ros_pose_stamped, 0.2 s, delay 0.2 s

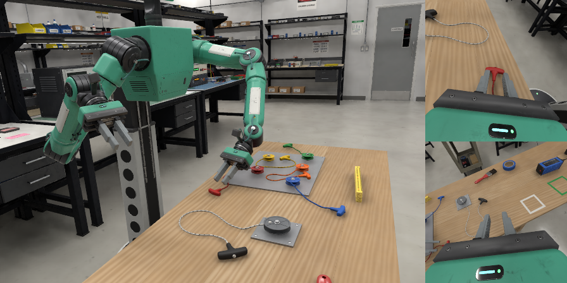R 370 -630 267, 75 -24 -61, -31 -95 -1, 27. L 473 -283 44, -31 -75 -58, -92 39 0, 30. Camera 917 -1211 477, -43 86 -28, 90 44 -5
right_pose: {position: {x: 0.3697, y: -0.6304, z: 0.2673}, orientation: {x: 0.886, y: -0.144, z: 0.436, w: 0.067}}
right_gripper: {position: 0.0273}
left_pose: {position: {x: 0.4733, y: -0.2834, z: 0.0436}, orientation: {x: 0.492, y: -0.741, z: 0.254, w: 0.381}}
left_gripper: {position: 0.0298}

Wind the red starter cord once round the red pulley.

right_pose: {position: {x: 0.3705, y: -0.6299, z: 0.2675}, orientation: {x: 0.886, y: -0.144, z: 0.436, w: 0.067}}
left_pose: {position: {x: 0.4699, y: -0.2935, z: 0.0154}, orientation: {x: 0.495, y: -0.739, z: 0.255, w: 0.380}}
